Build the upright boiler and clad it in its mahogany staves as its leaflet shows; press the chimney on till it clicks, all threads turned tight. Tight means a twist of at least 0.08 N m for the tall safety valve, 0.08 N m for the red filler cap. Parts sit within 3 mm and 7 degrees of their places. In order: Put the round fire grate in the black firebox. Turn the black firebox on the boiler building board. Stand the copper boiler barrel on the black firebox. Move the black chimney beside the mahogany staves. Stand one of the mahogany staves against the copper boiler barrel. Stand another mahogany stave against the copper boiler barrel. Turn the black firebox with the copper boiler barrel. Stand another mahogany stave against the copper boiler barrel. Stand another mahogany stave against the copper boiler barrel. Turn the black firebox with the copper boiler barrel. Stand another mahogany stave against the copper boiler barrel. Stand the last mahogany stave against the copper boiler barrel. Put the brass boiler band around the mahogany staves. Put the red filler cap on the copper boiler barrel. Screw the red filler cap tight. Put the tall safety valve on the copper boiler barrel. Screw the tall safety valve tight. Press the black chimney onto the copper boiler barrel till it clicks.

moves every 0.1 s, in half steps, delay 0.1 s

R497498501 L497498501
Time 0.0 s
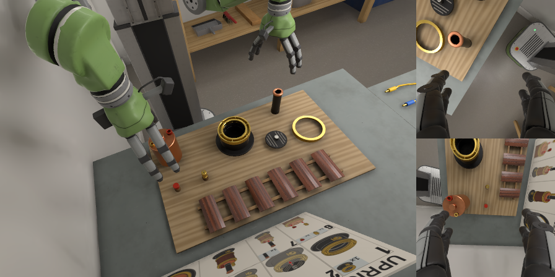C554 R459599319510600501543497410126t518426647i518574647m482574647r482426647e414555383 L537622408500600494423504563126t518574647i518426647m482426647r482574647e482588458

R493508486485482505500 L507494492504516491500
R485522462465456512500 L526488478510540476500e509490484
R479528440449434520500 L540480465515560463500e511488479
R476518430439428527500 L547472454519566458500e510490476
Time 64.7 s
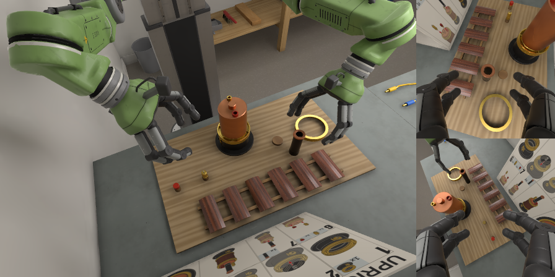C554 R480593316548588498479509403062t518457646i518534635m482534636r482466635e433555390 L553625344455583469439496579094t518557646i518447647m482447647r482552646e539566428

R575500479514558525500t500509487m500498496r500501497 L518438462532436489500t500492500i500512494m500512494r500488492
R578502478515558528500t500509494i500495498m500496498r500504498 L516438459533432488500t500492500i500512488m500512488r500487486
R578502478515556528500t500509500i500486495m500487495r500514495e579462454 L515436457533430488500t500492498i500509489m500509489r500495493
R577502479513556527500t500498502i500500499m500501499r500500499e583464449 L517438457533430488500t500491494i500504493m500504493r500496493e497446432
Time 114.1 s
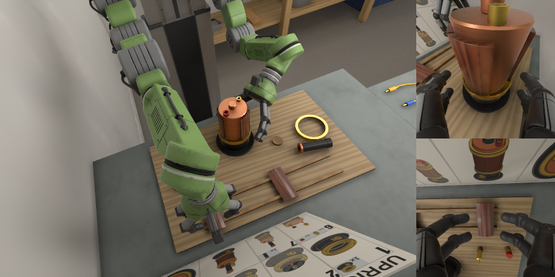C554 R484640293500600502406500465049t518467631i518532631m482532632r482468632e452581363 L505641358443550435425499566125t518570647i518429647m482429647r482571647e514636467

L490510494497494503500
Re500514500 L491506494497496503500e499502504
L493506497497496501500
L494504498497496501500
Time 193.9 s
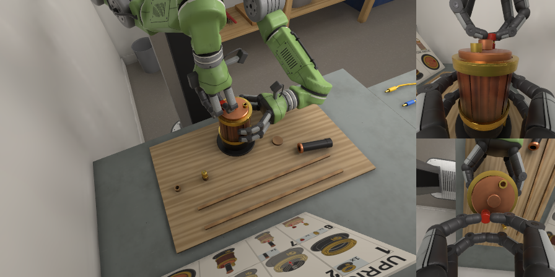C554 R491613353500600500545500411011t518487630i518514630m482505629r482495629e441567410 L502631355406504465465500594079t518545646i518450647m482450646r482545646e530589436

R496498511500560500500e499502504
R498498510500560500500e499500504
R498498510500558500500e499504502
R497498512500558500500e499504502
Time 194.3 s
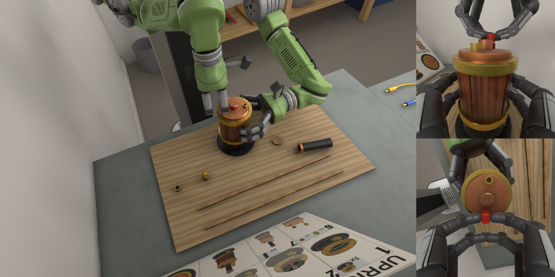C554 R491613355500600500501500400011t518487630i518514630m482505629r482495629e440568412 L502631355406504466465500594079t518545646i518450647m482450646r482545646e530590436

R498498510500560500500e499506502 Le500500500
R500498511500560500500e502502501
R500498511500558500500e502498501
R499500508500548500500
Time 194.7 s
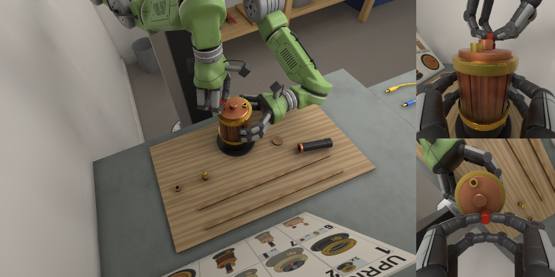C554 R491613356500600500465500406011t518487630i518514631m482505629r482495629e440569412 L502631355406504466466500594079t518545646i518450647m482450646r482545646e530590436

R497500507500536500500e501506498 Le501498498
R497500507500522500500e501506498
R496500505e501504498
Re501500498
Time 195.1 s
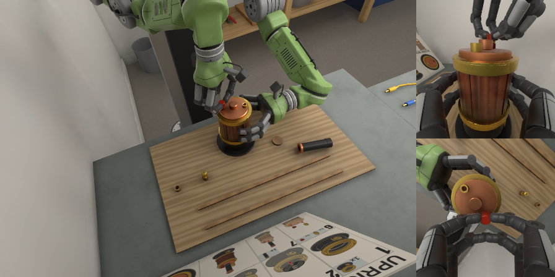C554 R492613357500600499441499419011t518487631i518514631m482505629r482495629e440569413 L502631356406504466466500594079t518546646i518450647m482450646r482545646e530589436

hold
R497498501
hold
R497498503
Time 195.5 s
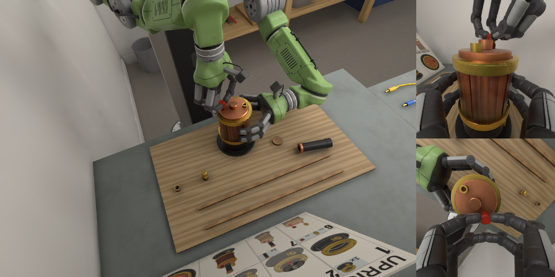C554 R492613357500600500441500419011t518487631i518514631m482505629r482495629e441569413 L502631355406504466466500594079t518546646i518450647m482450646r482545646e530589436

hold
Rt500514491i500479486m500482487r500518487
Rt500506496i500489495m500491495r500509495
Rt500499500i500499500m500501500r500499500
Ri500501500m500502500r500498500
Rt500498500i500502500m500503500r500497500
Rt500498499i500502499m500503499r500497499
Rt500496500i500504500m500504500r500496500
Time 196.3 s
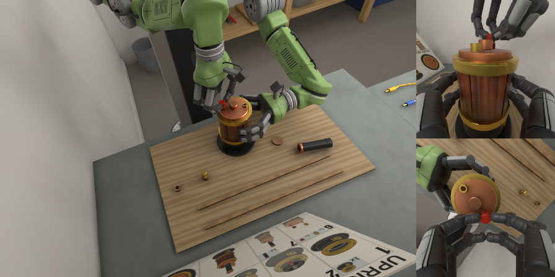C554 R491612357500600500441500419015t518485631i518516631m482508629r482492630e441569413 L502631355406504466465500594079t518545646i518450647m482450646r482545646e530589436

Rt500491500i500510500m500513501r500487501
Rt500494500i500507500
Rt500498500i500503500
Ri500498499
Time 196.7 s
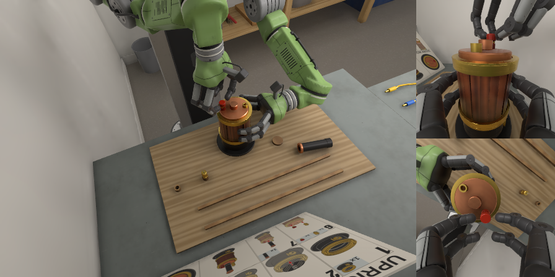C554 R491612357500600500441500419030t518478631i518524631m482520630r482480631e440569413 L502631355406504465465500594079t518545646i518450647m482450646r482545646e530589436

Rr500499500
Ri500498500
Ri500499500
hold
R497496501
R497492503
R497484503e501496496
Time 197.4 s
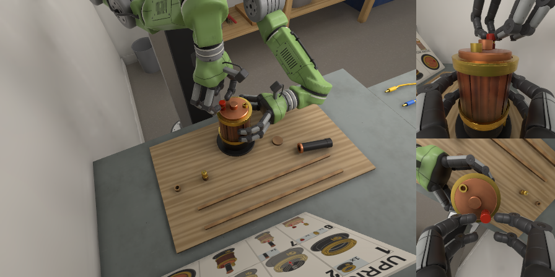C554 R491612357500600500441500419026t518479631i518521631m482521630r482479631e440569413 L502631355406504465465500594079t518545646i518450647m482450646r482545646e530589436

R497476503e504494495
R497476501e505494493
R499482502
R499488502
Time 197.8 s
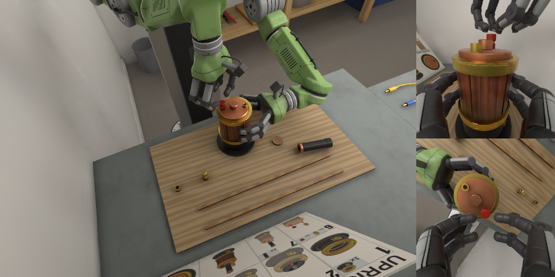C554 R491608358500600500441500419026t518479631i518521631m482521630r482479631e441568412 L502631355406504465465500594079t518545646i518450647m482450646r482545646e530589436

hold
hold
hold
R497492501
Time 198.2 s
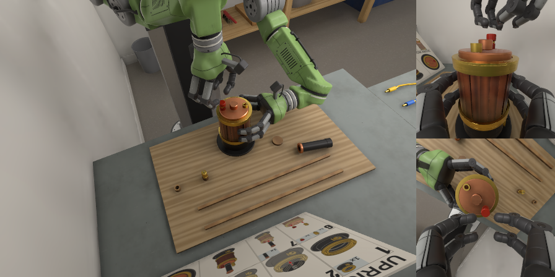C554 R491607358500600500441500419026t518479631i518521631m482521630r482479631e441567412 L502631355406504465465500594079t518545646i518450647m482450646r482545646e530589436

R497484501501498498500
R497474497501488498500
R497470492501474498500e506488490
R493468484501454498500e507492483
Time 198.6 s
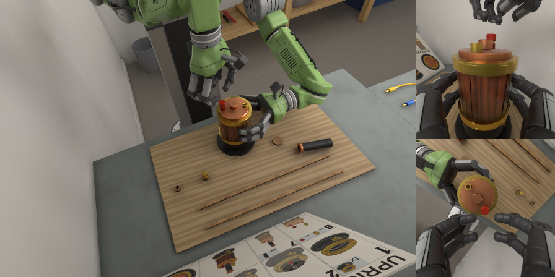C554 R491603356501600500448500415026t518479631i518521631m482521630r482479631e441564411 L502631355406504465465500594079t518545646i518450647m482450646r482545646e530589436

R491472479501436496500e508494480
R492476473501426496500e509496473
R492482471500420496500e508494475
R490492470500418496500
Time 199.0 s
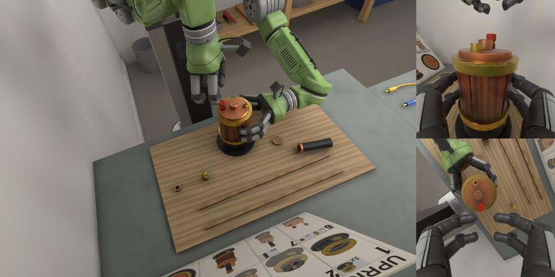C554 R490598352503600502488502401026t518479631i518521631m482521630r482479631e442563408 L502631355406504465465500594079t518545646i518450647m482450646r482545646e530590436

R490500472500418496500
R490514472501416496500
R490524470502416494500e503506476
R490530470500418494500e503506476
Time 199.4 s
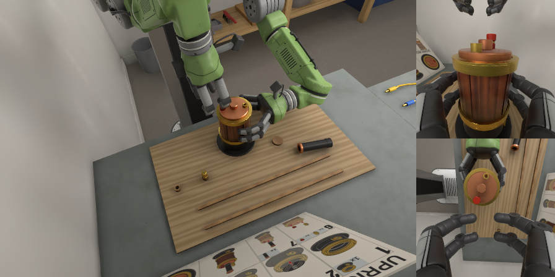C554 R488600346504600505546503411026t518479631i518521631m482521630r482479631e443564402 L502631355406504465465500594079t518545646i518450647m482450646r482545646e530590437

R490530470498418495500e503508477 Le501500498
R492532473497416497500e504506480
R490530470497416497500e505504478 Le501496496
R490532470497416497500e503502482
